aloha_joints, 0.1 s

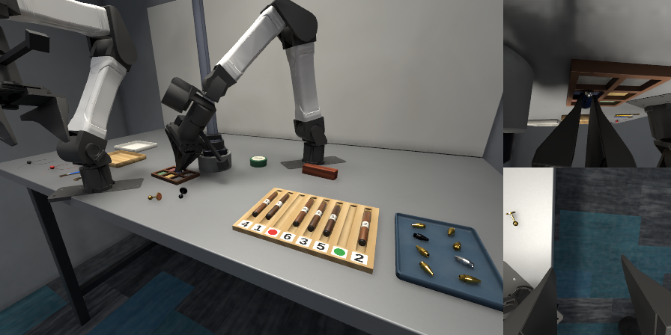R joints -33 -34 124 82 71 87, 234 -300 166, 29 19 -94, 85 -50 17, 75. L joints 87 11 122 14 63 -49, 32 -99 20, -42 -50 -75, 62 -76 16, 11. Camera 688 -72 238, -91 25 -33, 27 96 -2
[1.523, 0.198, 2.132, 0.242, 1.107, -0.855, 0.15, -0.584, -0.600, 2.160, 1.433, 1.247, 1.513, 1.00]

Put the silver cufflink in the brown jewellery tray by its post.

[1.520, 0.183, 2.129, 0.264, 1.105, -0.859, 0.15, -0.584, -0.600, 2.160, 1.433, 1.247, 1.513, 1.00]
